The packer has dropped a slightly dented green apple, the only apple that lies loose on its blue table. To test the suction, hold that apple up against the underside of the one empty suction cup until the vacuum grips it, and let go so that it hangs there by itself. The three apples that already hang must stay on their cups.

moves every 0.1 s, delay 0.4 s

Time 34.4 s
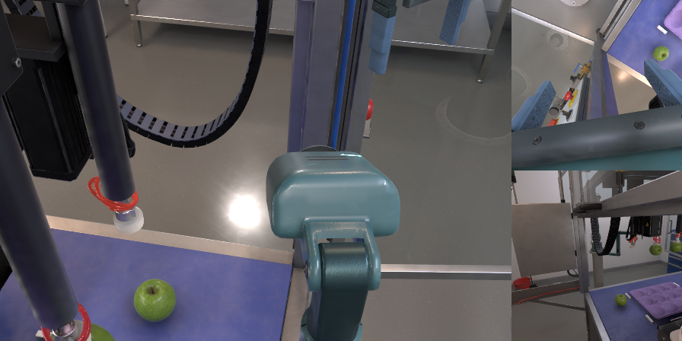C543 R548589397500600500417500444110

hold
R498506499500499501500
R495516498501496501500
R490528497502493502500
R485538497502491504500
R479546497503490505500
R475550497503489505500
R471551498504488506500
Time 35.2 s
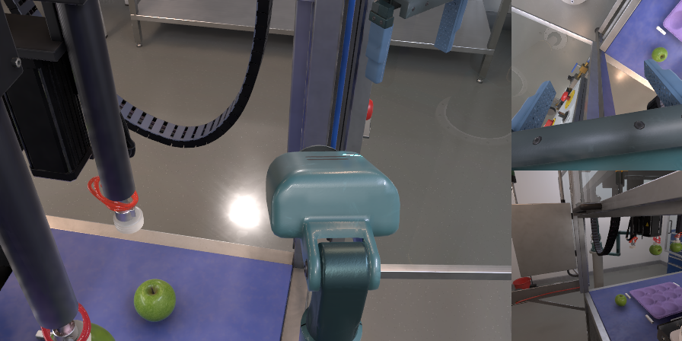C543 R547593396499600501419500441110

R469551499503488506500
R467550500504488506500
R465549501504489506500
R463547501504490506500
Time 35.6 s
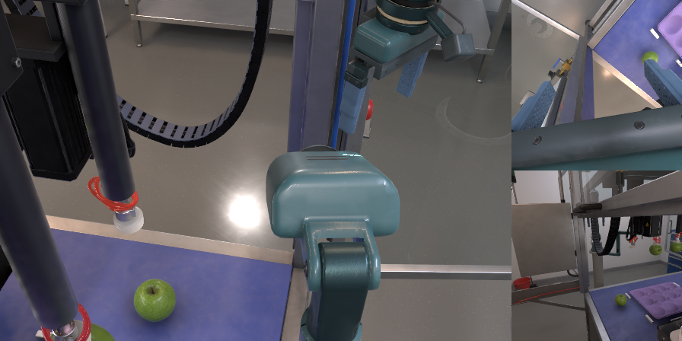C543 R538611395492600504428497430110

R462546501503490506500
R461546501503490505500
R460544501503491505500
R460544501504492506500
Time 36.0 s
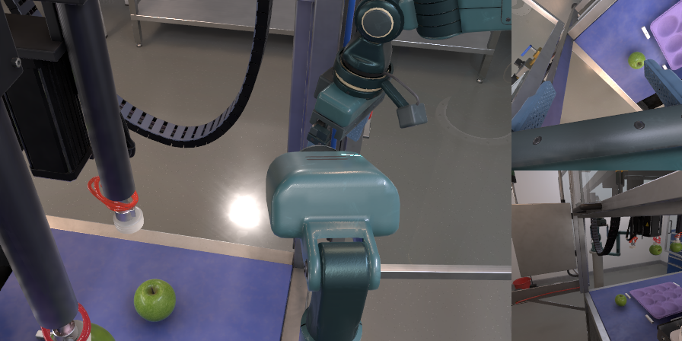C543 R525631395484598507441496420110

R459544501504492506500
R459543502503492505500
R458543502503492505500
R458543502503493505500
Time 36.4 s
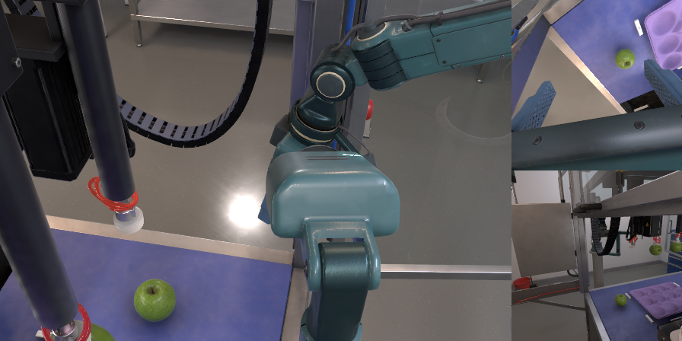C543 R509650396476597509452496412110

R458543501503494505500
R459543502503495504500
R460543502503495504500
R461544503502495504500
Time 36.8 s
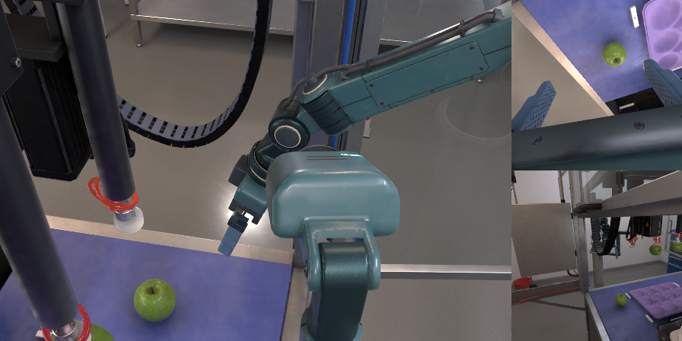C543 R493667396469594510462497407110

R462546503502495503500
R467544504501497503500
R472540504501498502500
R480532504
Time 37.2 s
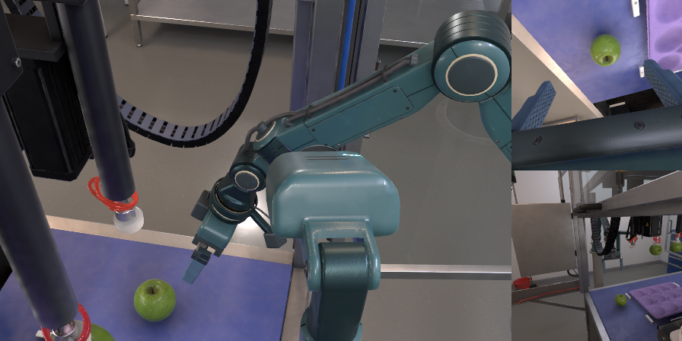C543 R477684397463592511469499405110

R486524503
R492515502
hold
hold
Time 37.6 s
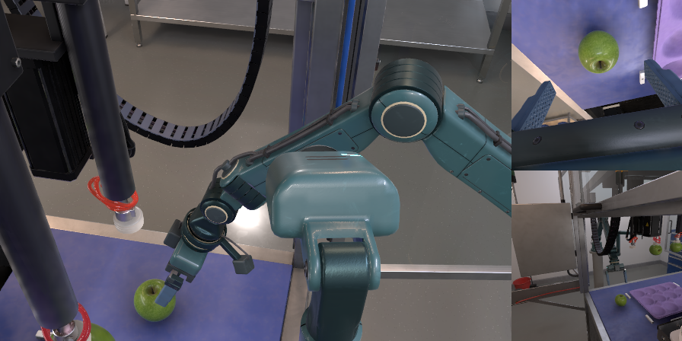C543 R464701398460591511473500404110

hold
R496510501
R491522502501500501500
R487533504
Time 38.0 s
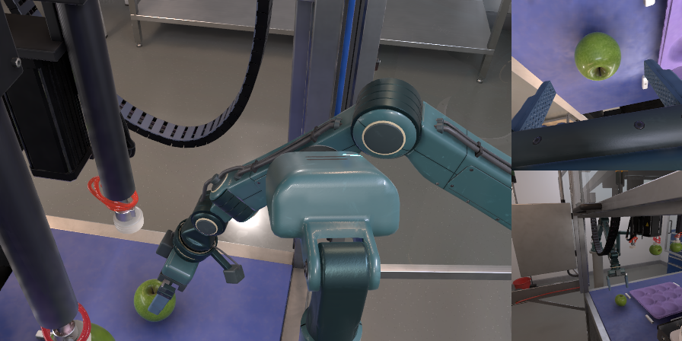C543 R462707399460591511473500404110

R485537504
R486535504500499500500
R488529504
R491521503
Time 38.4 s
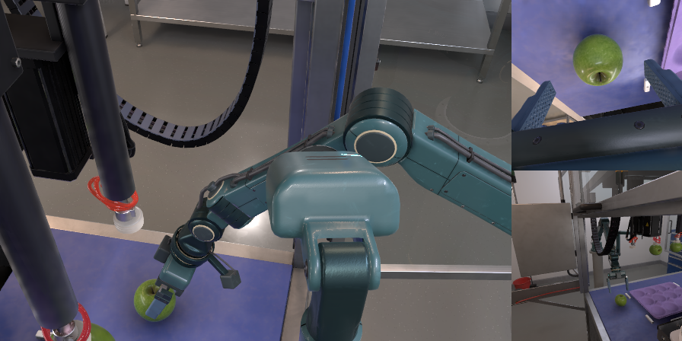C543 R459712399459590512473500404110

R494515502
R497508501
hold
hold
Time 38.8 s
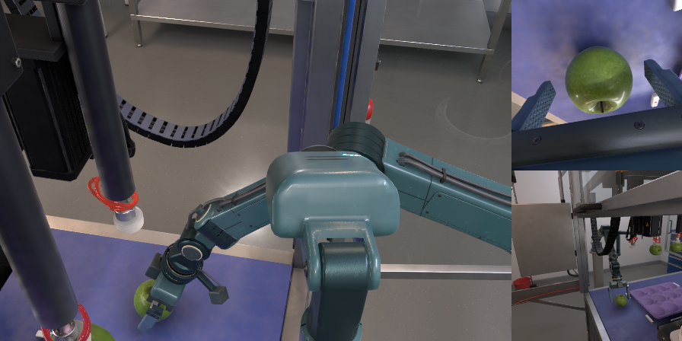C543 R454725401459591511474500403110

R500500500500500500463
hold
hold
hold
hold
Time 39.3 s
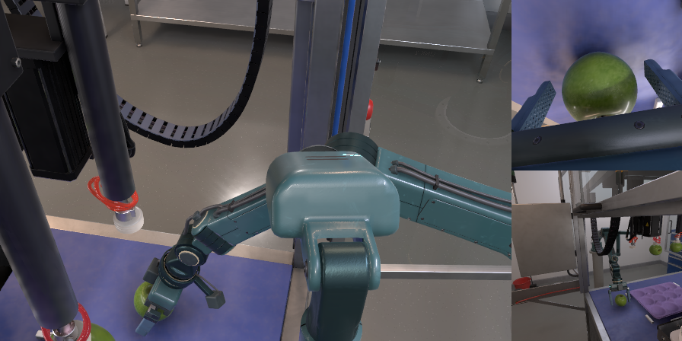C543 R453728402459590511474500403110

hold
hold
hold
R499489499500500502500
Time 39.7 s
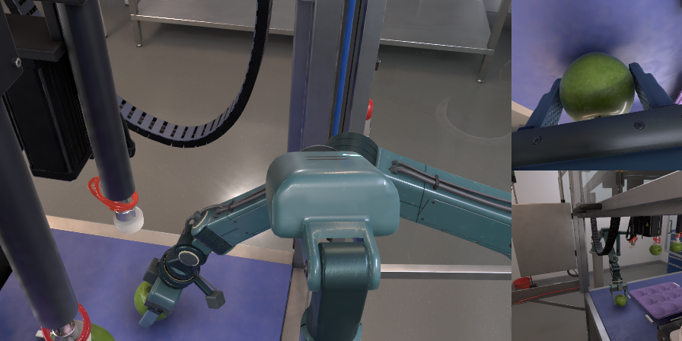C543 R453728402459590511474500403076

R499477497501500505500
R498461493502499510500
R499453488504498514500
R499449484504497517500
R500453482504497517500
R500458482504497517500
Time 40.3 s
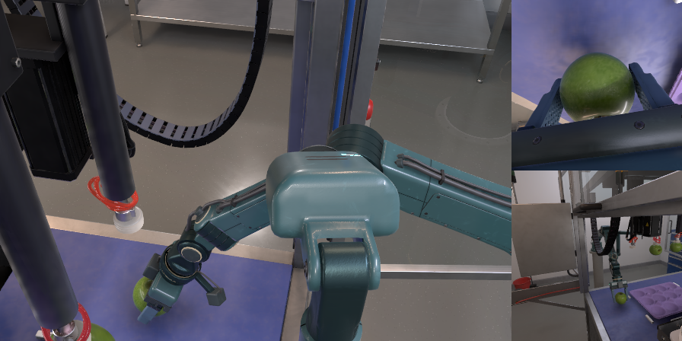C543 R453723401455588512474500403076

R500461481504497518500
R501462481504497518500
R501463482503497518500
R501463482503497518500
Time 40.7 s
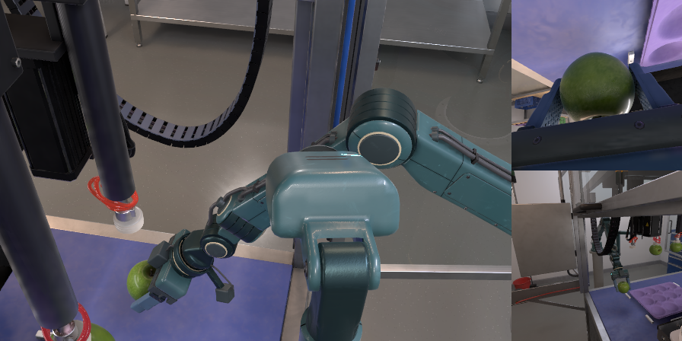C543 R452704395436575514478500402076

R501464482503497519500
R502464483503498518500
R502463483503498518500
R502460483503497519500
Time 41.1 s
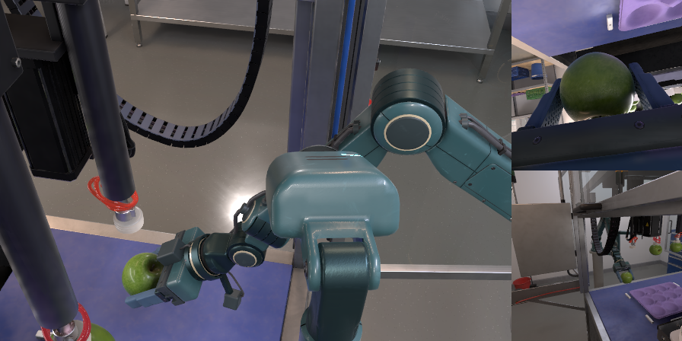C543 R453689387419557515482500402076

R503460485503497519500
R502462489502498517500
R501465491502499515500
R501470495501499512500
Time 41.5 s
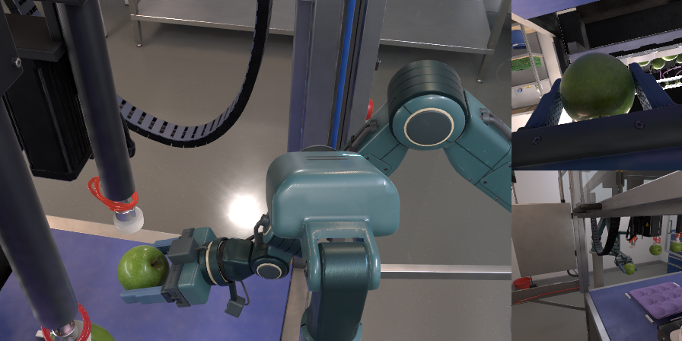C543 R454674380407535514485500401076

R501476497501499509500
R500485499
hold
R500499500
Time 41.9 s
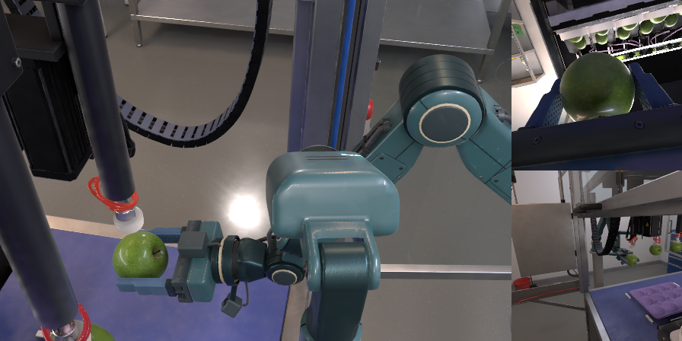C543 R455660376402513512488500401076

hold
hold
R499495499
R499490498
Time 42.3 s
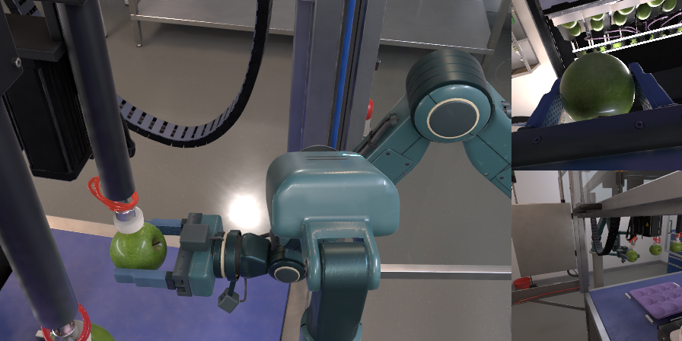C543 R455655375401507512488500401076

R498487498
R499487499
R499489499
R500492500
R500495500
R500496500500500501500
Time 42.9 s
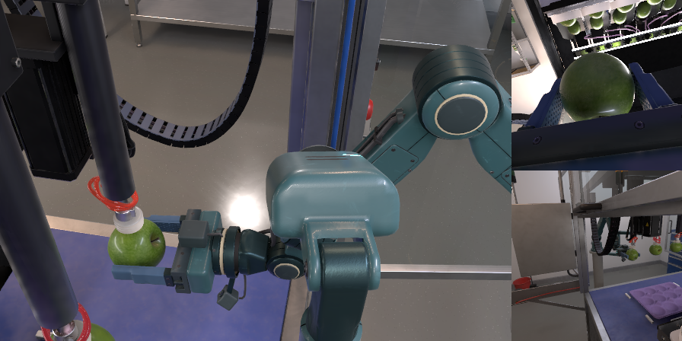C543 R454652375401507512488500401076

hold
hold
R500499500
R500501500
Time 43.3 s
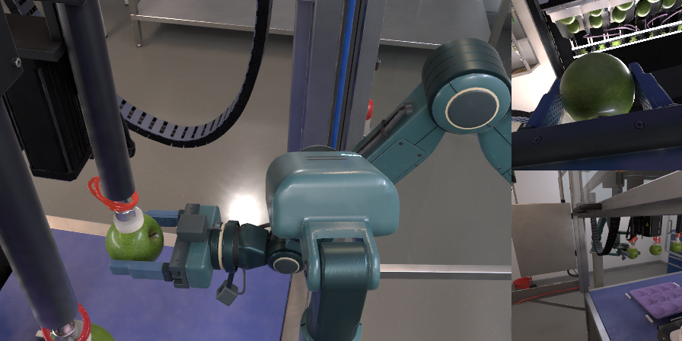C543 R454650375401508512488500401076

R500502500
hold
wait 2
R500501500
R500500500500500500534
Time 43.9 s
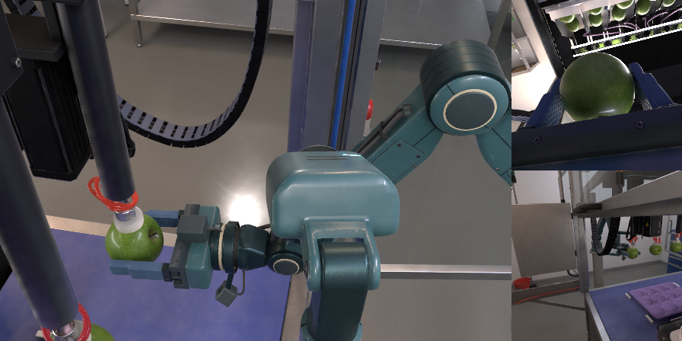C543 R454649375401506512488500401076

hold
hold
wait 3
R502501500500500499500
R513504499500500498500
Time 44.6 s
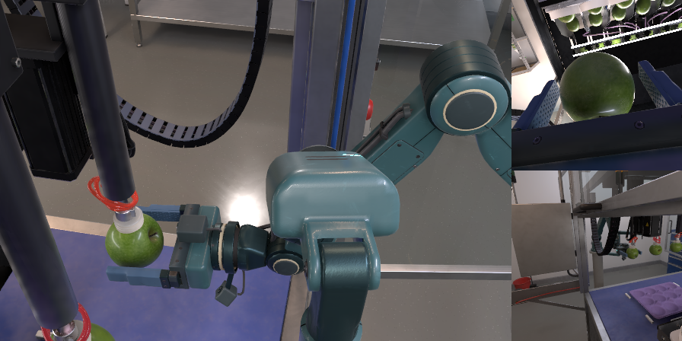C543 R454649375401506512488500401108

R526508497499500496500
R541514495499500494500
R549517494499499491500
R549519494499499490500
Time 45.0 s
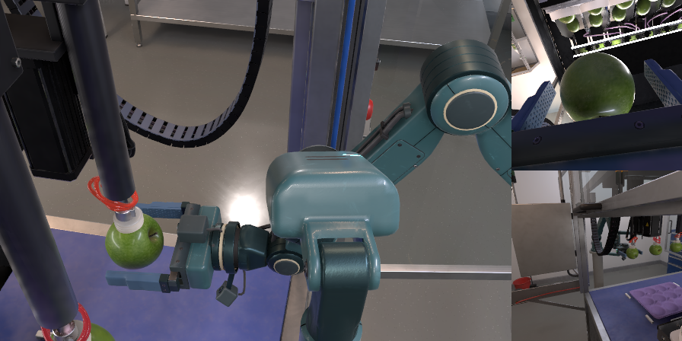C543 R455650375401507512488500401110

R543517495499500491500
R534515496499500492500
R525511497499500493500
R514506499
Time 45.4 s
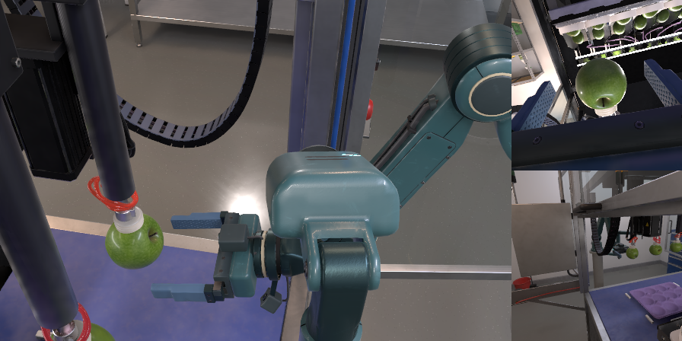C543 R471655373402517511489500401110

hold
hold
hold
hold
